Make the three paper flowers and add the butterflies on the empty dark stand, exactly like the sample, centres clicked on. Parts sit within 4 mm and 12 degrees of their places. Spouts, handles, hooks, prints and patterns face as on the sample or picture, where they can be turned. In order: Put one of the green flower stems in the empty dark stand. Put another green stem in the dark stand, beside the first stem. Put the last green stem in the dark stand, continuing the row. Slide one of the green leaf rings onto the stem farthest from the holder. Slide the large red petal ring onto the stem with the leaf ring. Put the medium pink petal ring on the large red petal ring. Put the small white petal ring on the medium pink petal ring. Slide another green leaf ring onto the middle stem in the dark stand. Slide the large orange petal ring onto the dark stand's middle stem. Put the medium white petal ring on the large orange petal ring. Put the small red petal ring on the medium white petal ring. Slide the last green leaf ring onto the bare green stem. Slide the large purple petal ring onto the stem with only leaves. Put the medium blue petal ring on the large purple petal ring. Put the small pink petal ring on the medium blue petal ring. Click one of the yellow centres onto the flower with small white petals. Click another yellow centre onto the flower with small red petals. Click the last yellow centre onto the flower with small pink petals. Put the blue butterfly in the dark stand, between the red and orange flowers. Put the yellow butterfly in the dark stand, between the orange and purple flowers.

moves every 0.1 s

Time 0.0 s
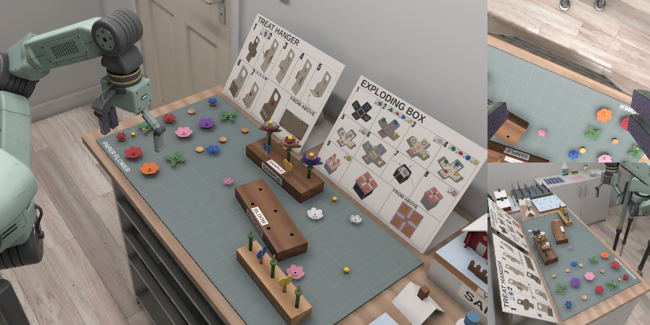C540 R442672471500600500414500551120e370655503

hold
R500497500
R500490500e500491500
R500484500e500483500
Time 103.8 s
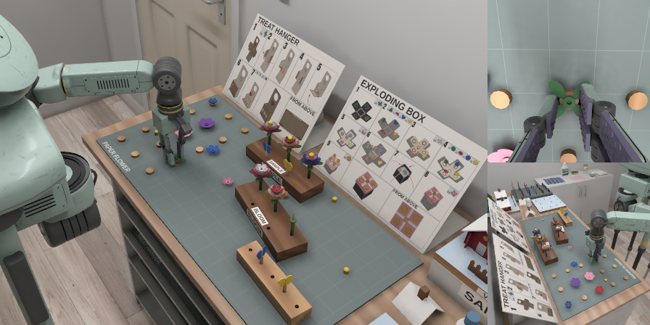C540 R453730529500600500419500441021e364675516

hold
hold
hold
R501500500
R502491499
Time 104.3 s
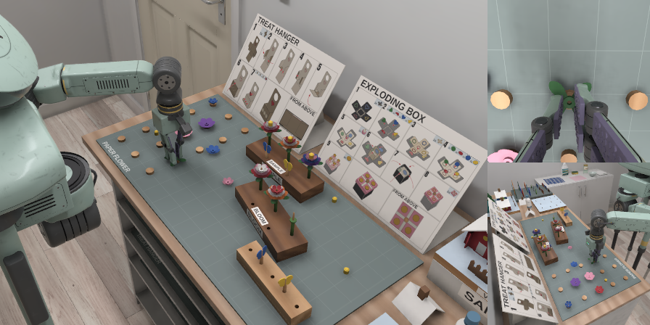C540 R453730529500600500419500441012e364675516

R505480495500501500500
R514470485500502500500
R525468475500503500500
R533472468500503500500
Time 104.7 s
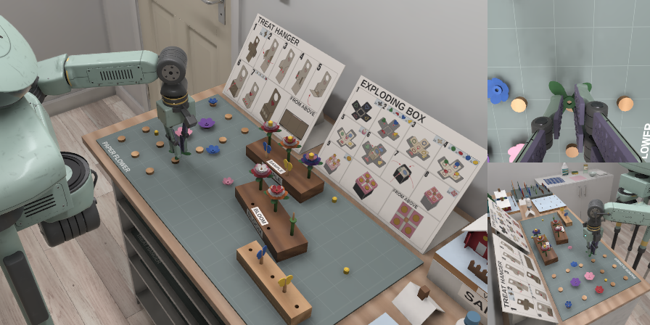C540 R459719524500600500418500443012e370669517

R535477464500503500500
R537481462500503500500
R539483460500503500500
R538486461499503500500e546490508
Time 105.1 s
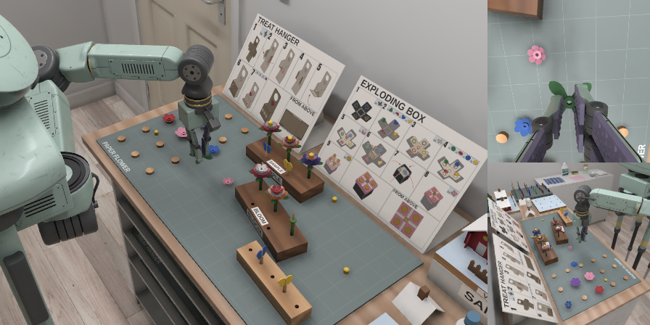C540 R475710508500600501415500447012e386661520

R538488461499503500500e549498509
R539489461499503499500e550496505
R540490460500503499500e552493500
R539490461e555501500
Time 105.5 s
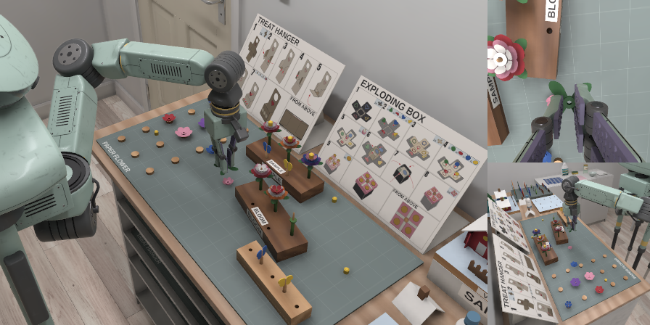C540 R491706492500600500413500451012e407658522

R540491460500503500500e557501496
R540492460500503500500e554495490
R540492459500503499500
R540493459500503499500e553499484
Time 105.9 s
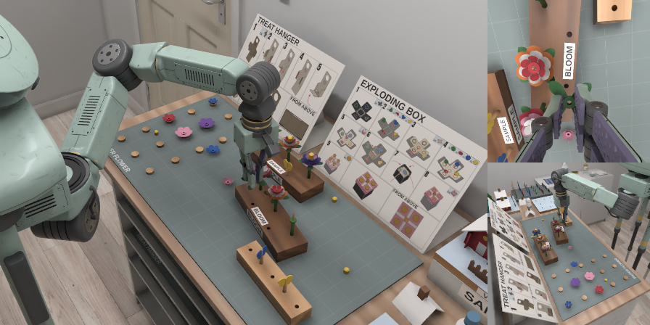C540 R508702475499600501411500454012e431656519

R540495460499503499500e555507483
R538498462499503500500e550507481
R534501466500503499500
R524505476
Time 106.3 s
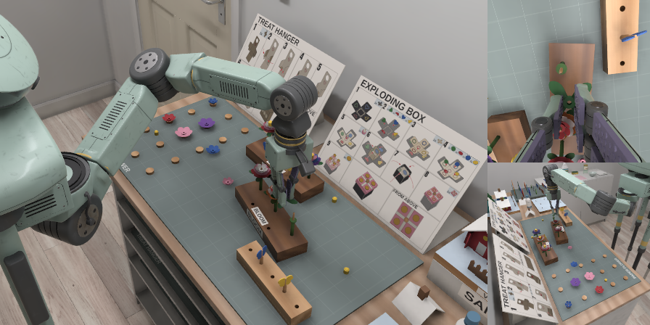C540 R524701460499600500409499458012e452658511

R514508486500501499500
R506506495
hold
hold
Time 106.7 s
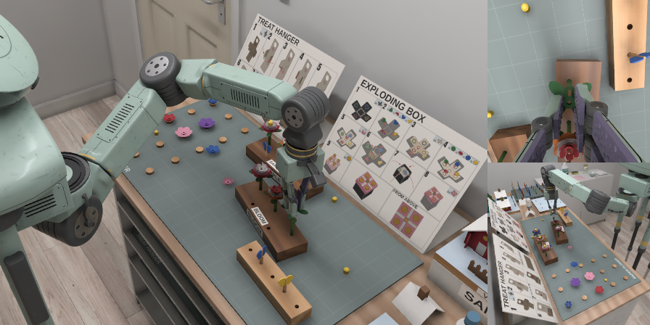C540 R528703456500600500409500459012e456659508

hold
hold
R500503500500497500500
R500507500500494500500
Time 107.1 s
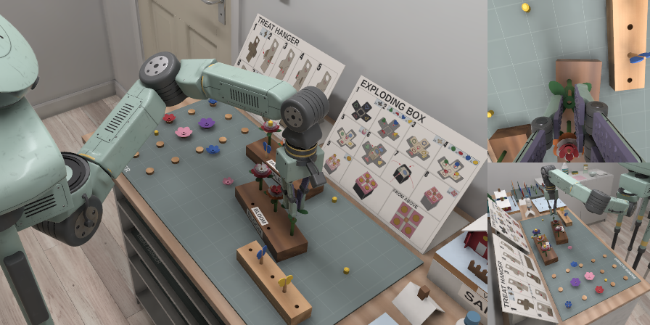C540 R527703456500600500410500457012e456659508

R500511500500495500500
R499514500
R499514500
R500513500500500500513
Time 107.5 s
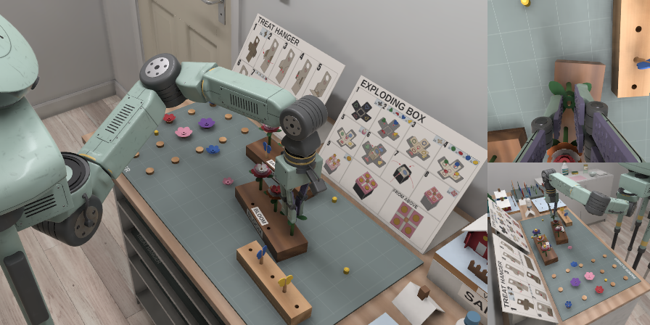C540 R527708456500600500412500453012e456660509

R500509500
R500504500
R500501500
hold
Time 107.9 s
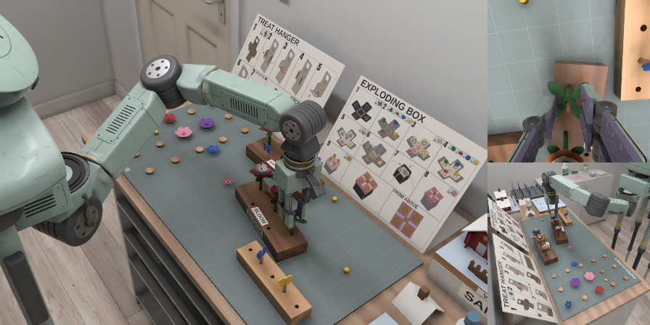C540 R527711456500600500412500453025e456661510

R500499500
R500497500
R500497500
hold
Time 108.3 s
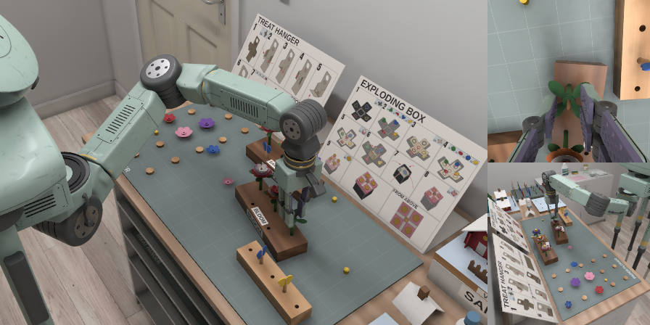C540 R527710456500600500412500453025e456661510

hold
hold
hold
hold
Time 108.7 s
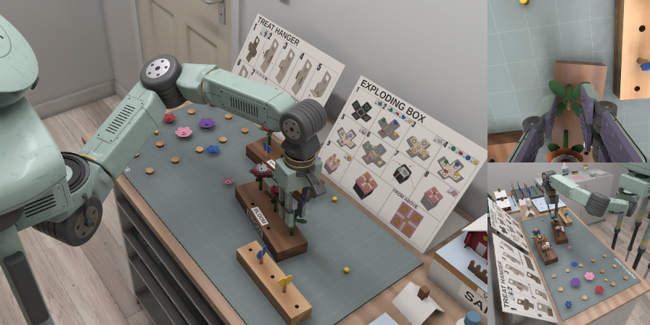C540 R527710456500600500412500453025e456661510

R499490502
R497480506500499500500
R491476520
R484480534500499500500
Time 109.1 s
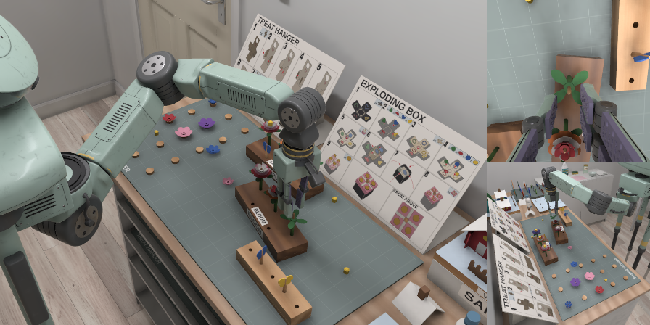C540 R526704459500600500412500453025e453659510

R479486545500498500500
R476492550500498500531
R476498551
R476501552500499501500
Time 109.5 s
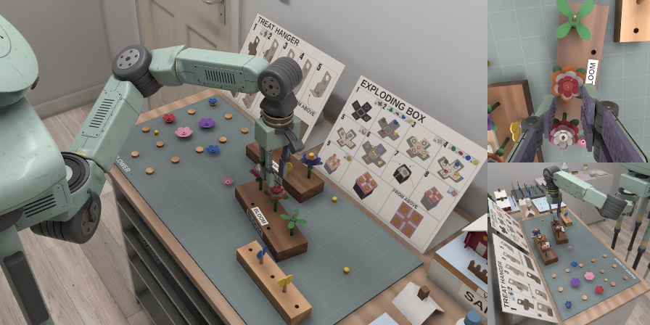C540 R516699479501600500413501451030e437660518

R476504552500498501500
R476505553
R476505552501498500500
R476506551
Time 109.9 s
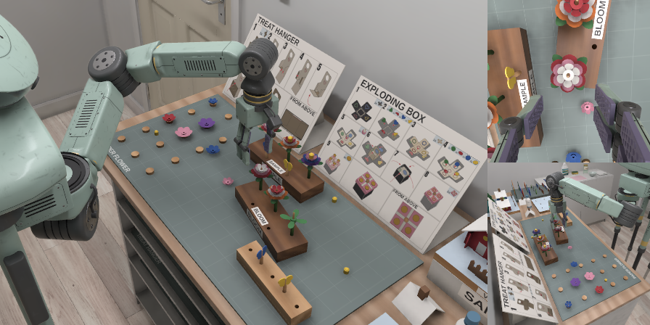C540 R506701501500600500414500449056e422664524

R476507550500498501500
R476508551500498501500
R476509552e469497500
R476509551501499500500e470494498
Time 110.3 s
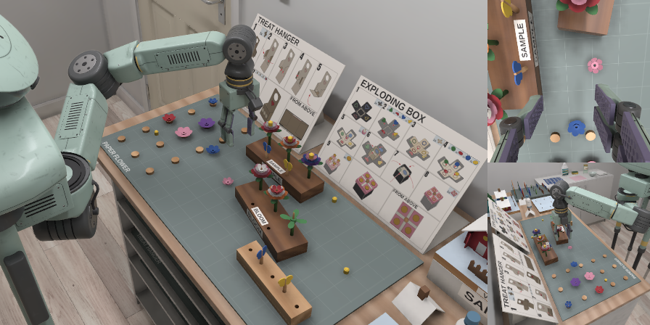C540 R496705522500600499415500447056e408667526

R476509550501498500500
R477511550
R477513550500498500500
R477514550501498500500
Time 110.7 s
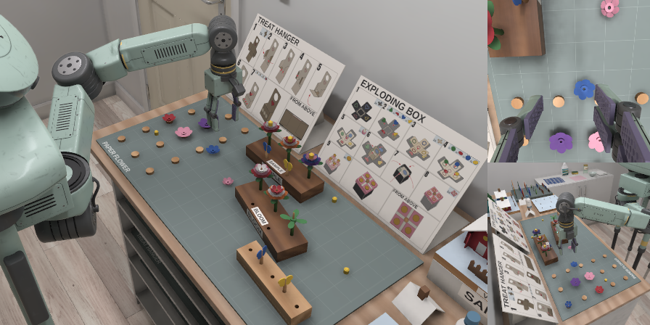C540 R485709543500600499417500445056e399670526

R477515549501498500500
R478518548
R480522543501499500500
R483524536501498500500
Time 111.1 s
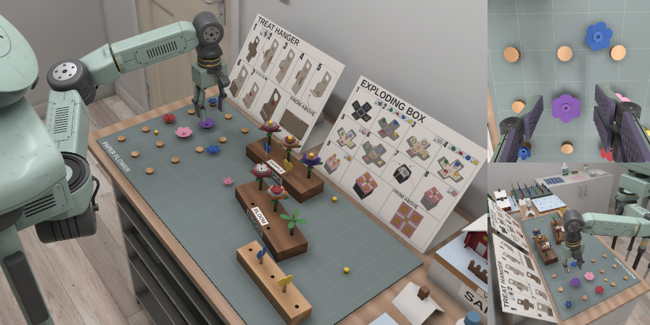C540 R476717563500600500418500443056e395675527

R489522523
R495519513
R499511504
hold
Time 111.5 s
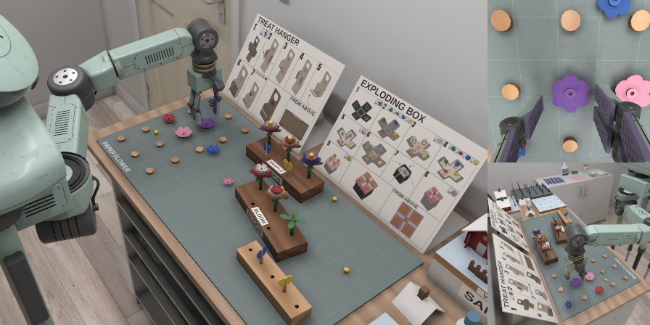C540 R473724570500600500419500442056e394679528

hold
hold
hold
R500506498
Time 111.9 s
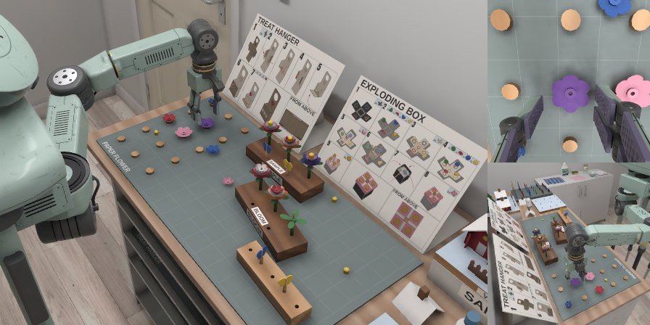C540 R473724570500600500419500442056e394679528

R500511497
R500513498
R500510500500500500486
R500506500
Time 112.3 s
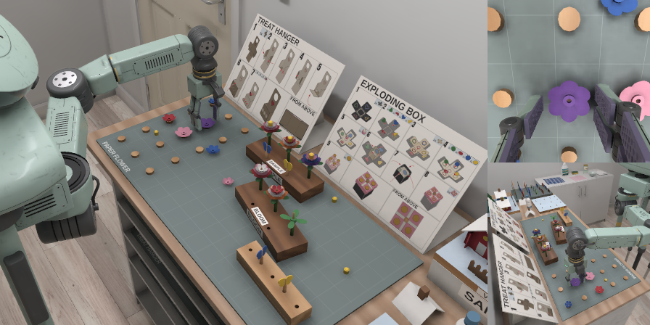C540 R473729569500600500419500442055e393681528

R500503500
hold
hold
hold
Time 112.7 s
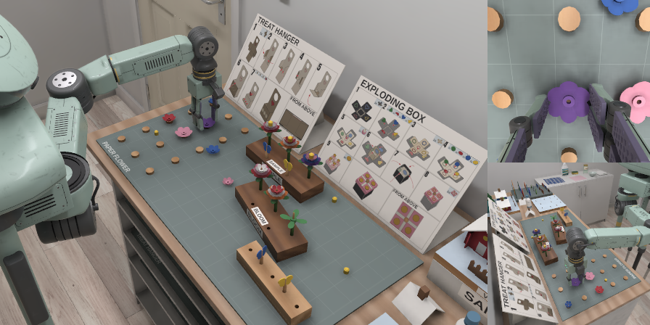C540 R473729569500600500419500442044e393681528

R501500500
R501491498
R503480493
R509471480500502500500
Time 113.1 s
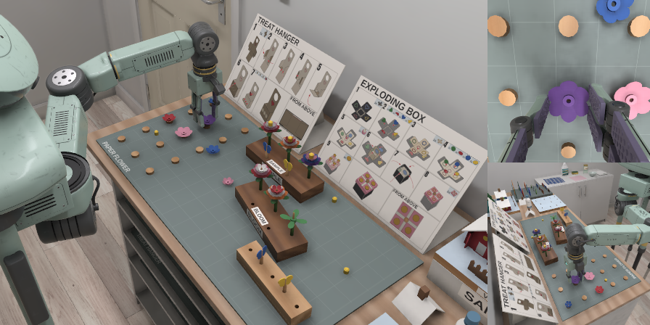C540 R474724567500600500419500442042e393679528

R516468467
R520471458500502500500
R521476455499502500500
R523479452499503500500
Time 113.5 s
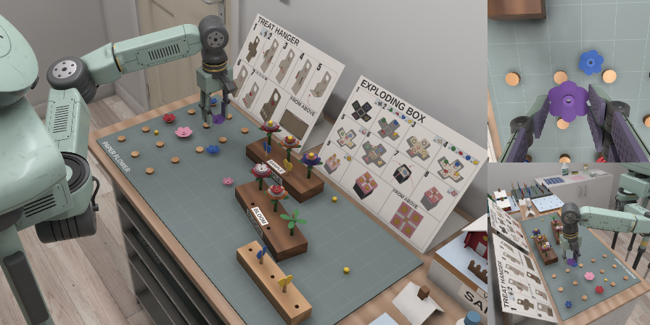C540 R482712550500600500417500445042e396672526

R523482452
R523484451499502500500
R523486451499503500500
R524487451
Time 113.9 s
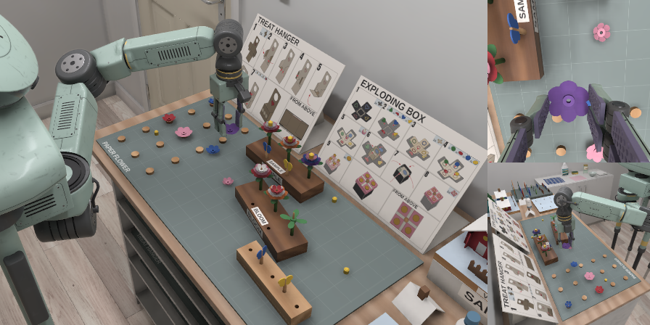C540 R492706529500600500414500448042e403667526

R524487449500502500500
R524487449500502500500
R523489450499503500500
R524489450499503500500
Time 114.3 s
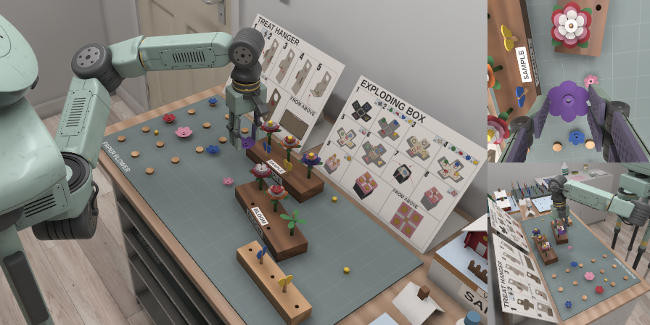C540 R502701508500600500413500451042e414662524

R524490450
R524490449500502500500
R524492449499503500500
R524493450499503500500
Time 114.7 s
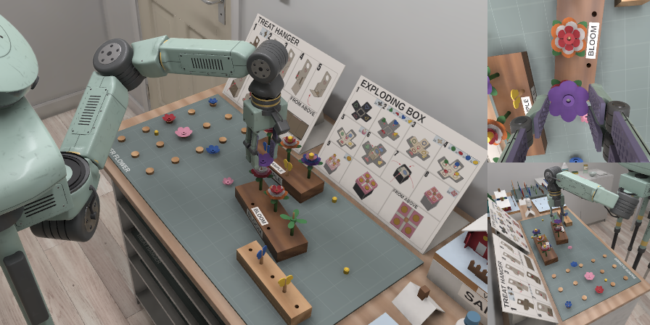C540 R512697487499600500411500454042e428657519

R525494449
R525496448500502499500e541498483
R524499449500503499500e543507484
R522505452e540507483
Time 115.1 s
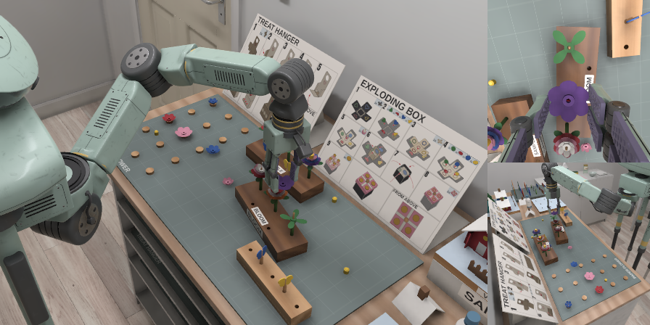C540 R522696466500600501410500457042e446656513

R520510458499502500500
R513514472
R507515486
R502510496500501499500
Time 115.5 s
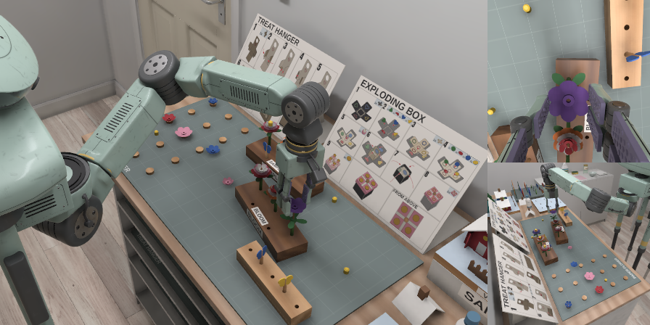C540 R527701456499600500409500458042e456657508

hold
hold
hold
R500503501
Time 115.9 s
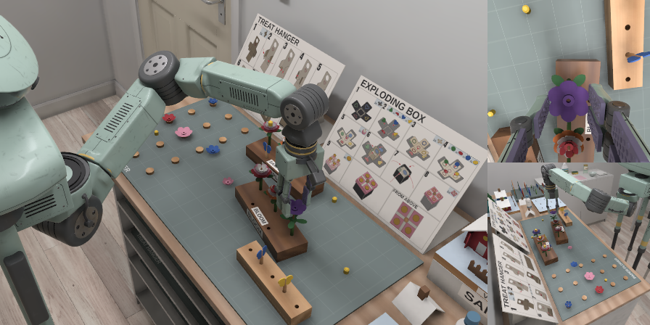C540 R527701456500600500409500459042e456658508

R499507501
R499510501
R500511500
R500512499
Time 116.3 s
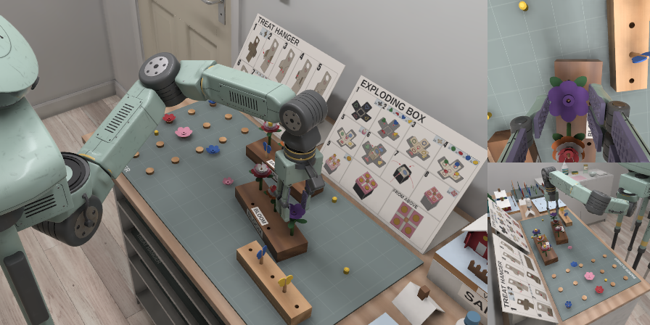C540 R527706456500600500409500459042e456659509

R500511499500500500514
R500507501
R500503501
hold
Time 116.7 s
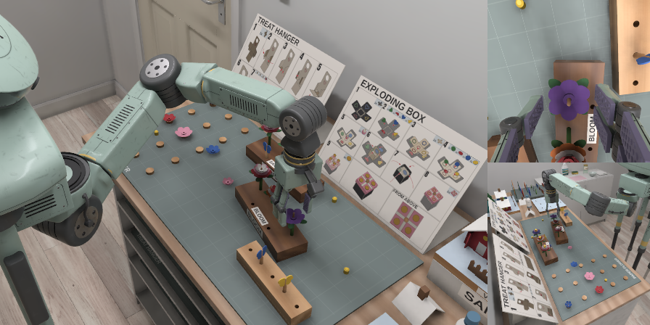C540 R527708456500600500409500459056e456661509

hold
hold
hold
hold
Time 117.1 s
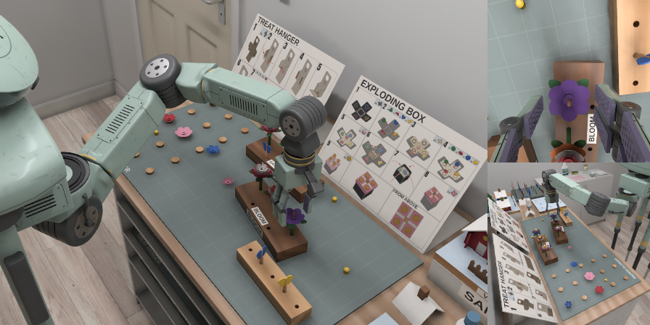C540 R527708456500600500409500459056e456661509

hold
hold
hold
R499490501
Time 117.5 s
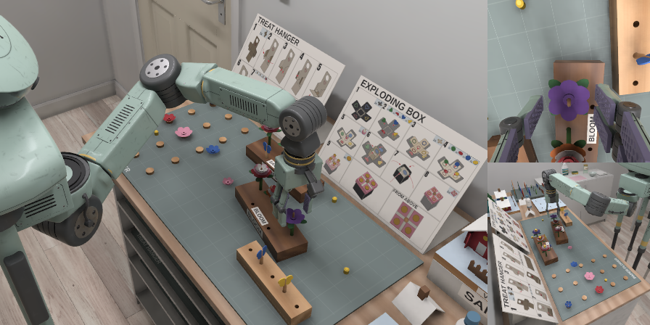C540 R527708456500600500409500459056e456661509

R497481505
R490477517
R483479530
R477487542
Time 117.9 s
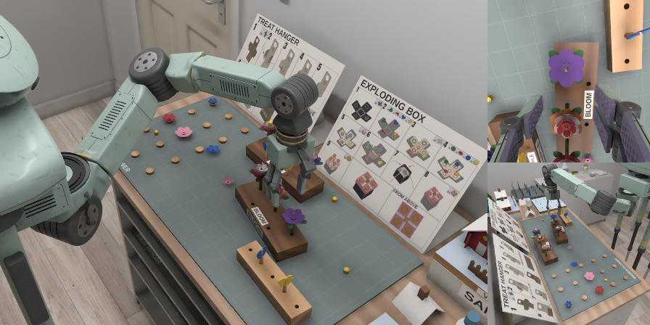C540 R522699464501600500409501459056e450658512

R474495547500501501490
R472502549500501501500
R473505548
R473507548
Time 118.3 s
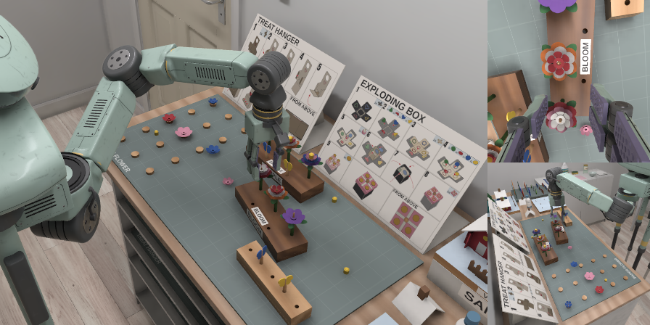C540 R511700484500600500408500460046e433661520

R474509548
R473511548500501500500
R473511547
R473512548e459500503
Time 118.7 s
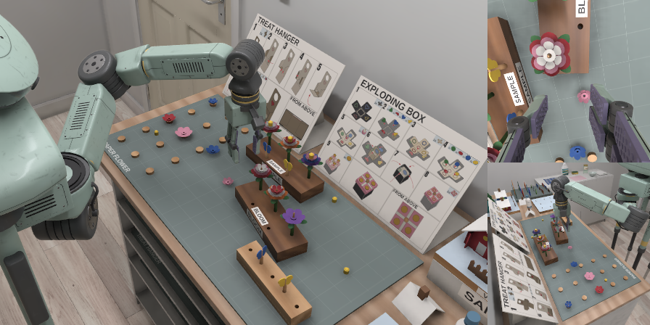C540 R499704504501600499408500461046e416668526

R474513547e462497500
R474515548501501501500e466504501
R474517547e470514503
R474520546e471514502
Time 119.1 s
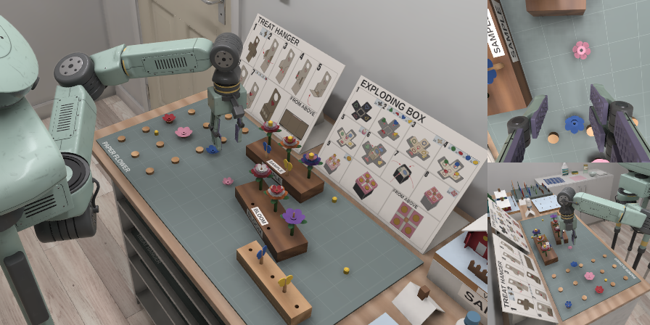C540 R488711524500600500408500462046e402670526

R475522544e473504498
R478525539e476502497
R482527532e482508499
R489525519500501500500e489512501
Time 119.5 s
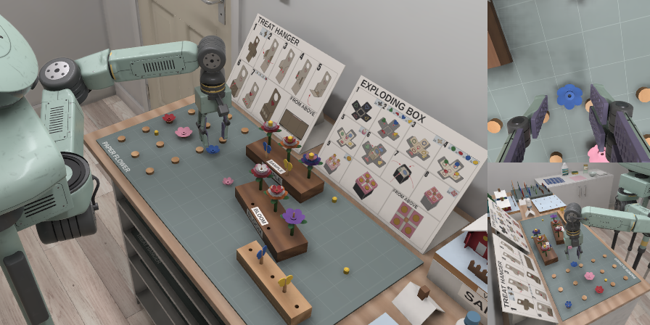C540 R479722539500600500408500462046e392673526

R495519510
R498510503
R500503500
hold
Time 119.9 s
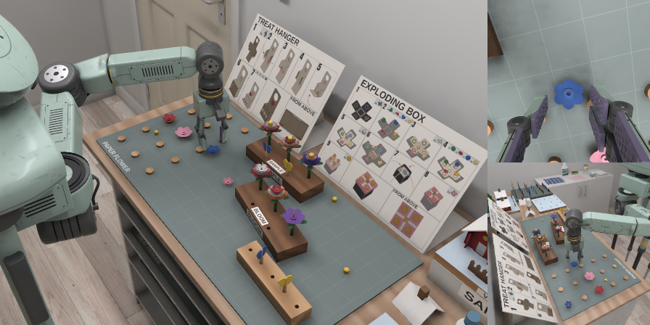C540 R479725540500600500407500462046e390676526

hold
R500506500
R500512500
R500513500
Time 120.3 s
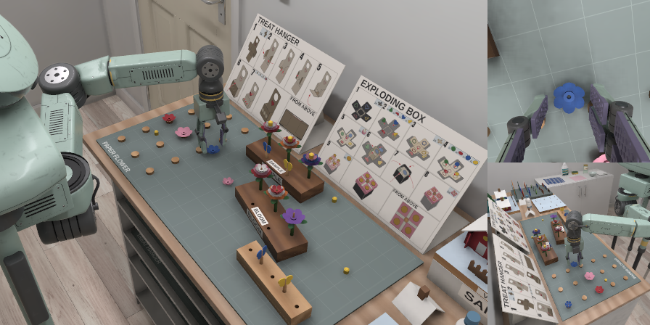C540 R479729540500600500407500462046e390677526

R500509499500500500486
R500505500
R500503500
hold
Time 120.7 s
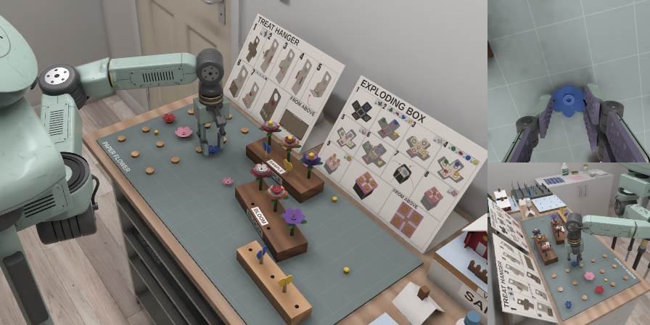C540 R478730540499600500407499462034e390678526

hold
hold
R502501500
R502492500
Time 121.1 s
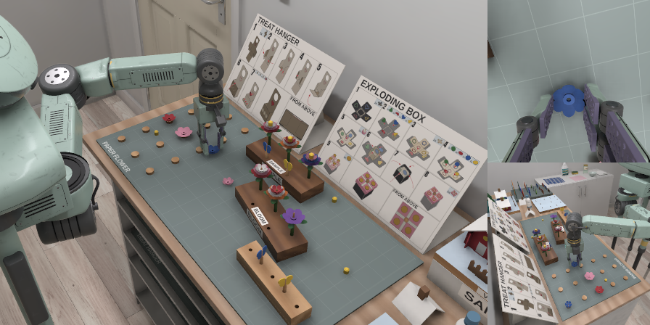C540 R478730540499600500407499462033e390678526

R503480497
R507465488
R512458478
R518459468500499500500
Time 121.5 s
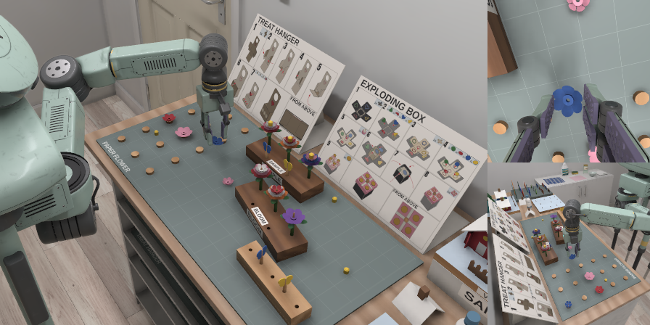C540 R482715534500600500407500462032e393671525

R522465462
R520475465
R511489481
hold
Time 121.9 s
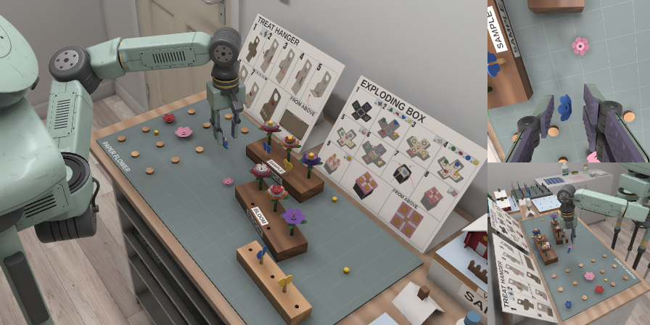C540 R489707523500600500408500461032e400664524

hold
R500500500500500500500
hold
hold
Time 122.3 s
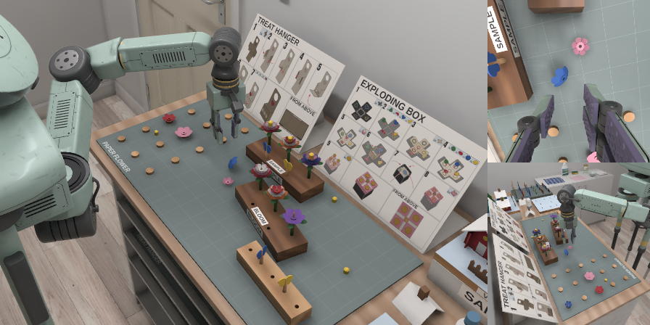C540 R489707523500600500408500461032e400664524

hold
hold
hold
hold
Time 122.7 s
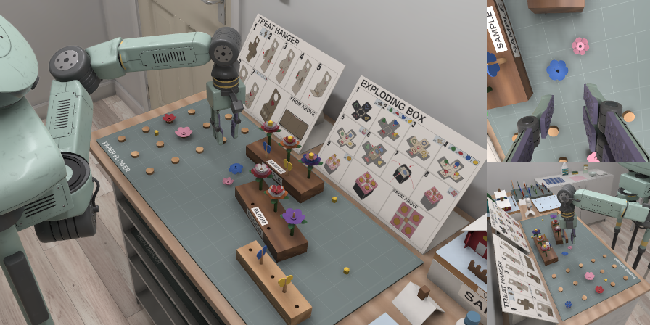C540 R489707523500600500408500461032e400664524

hold
hold
hold
hold
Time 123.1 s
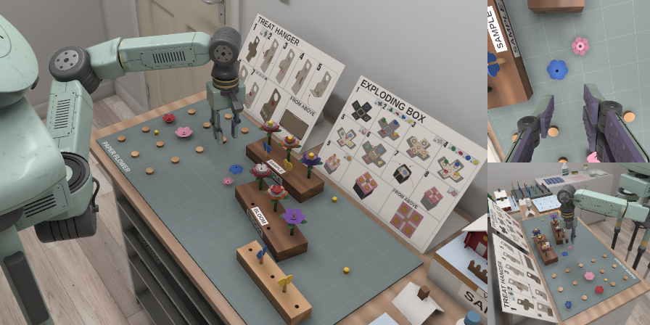C540 R489707523500600500408500461032e400664524

hold
R504507499500494500512
R508514498500488500500
R510520497500485500500
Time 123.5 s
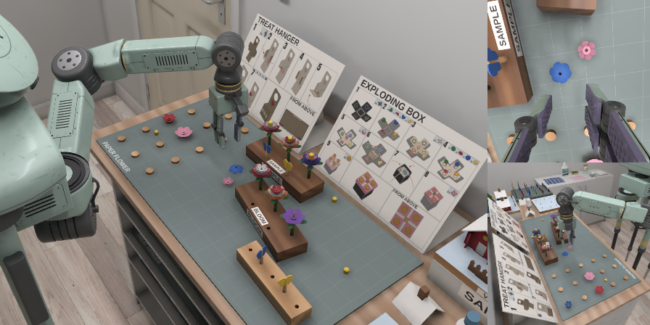C540 R491711522499600500412500452040e401665525

R510522497500483500500
R510523497500482499500
R509523497500482499500
R505521498500485500500
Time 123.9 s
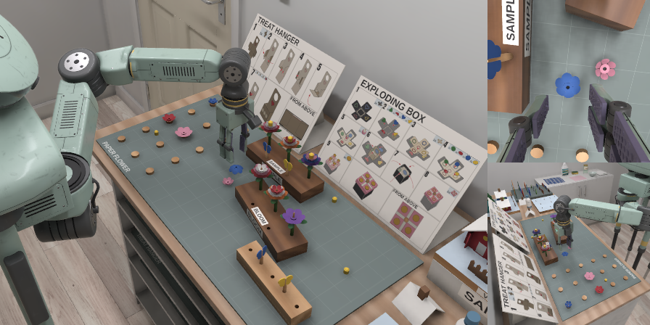C540 R495720521500600500428500431044e404666525

R503517499500488500500
R501510500
hold
R500500500500500500500
R500499500
